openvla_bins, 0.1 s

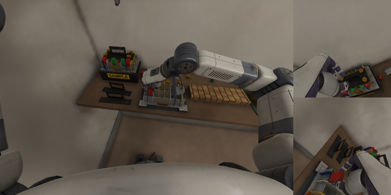R 19 -41 484, 2 40 92, -99 -12 8, 10, tips 15 30 124, 15 64 126, 6 45 63, -10 42 56, -22 42 51. L -112 -372 371, 0 62 78, 4 78 -62, 4, tips 15 -33 125, 15 -61 125, 6 -44 74, -10 -40 66, -21 -39 60. Base. Head -4 52. Camera 477, 0 -62 -78

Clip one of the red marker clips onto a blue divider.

128 130 130 128 128 128 0 128 128 128 128 128 128 128 128 128 128 128 128 128 128 128 128 128 128 128 128 128 11 128 128 128 128 128 128 128 128 128 128 128 128 128 128 128 128 128 128 128 128
